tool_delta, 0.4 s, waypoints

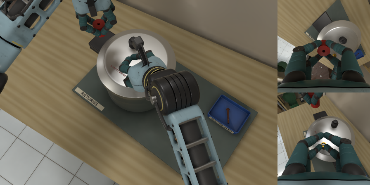R -37 548 315, -37 67 65, 87 0 49, 0, tips 19 -6 130, 19 7 131, -19 7 131, -19 -11 131. L -127 517 417, 0 100 0, 98 0 21, 8, tips 19 12 130, 19 -13 130, -19 -6 131, -19 8 130. Base. Camera 807, -4 92 40, 100 5 0

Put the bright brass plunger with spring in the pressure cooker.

R508501515500500500500t500502499i500496498m500494498r500507497 L501500500500500500492t499491496i504512495m503508496r503495498 B500500500
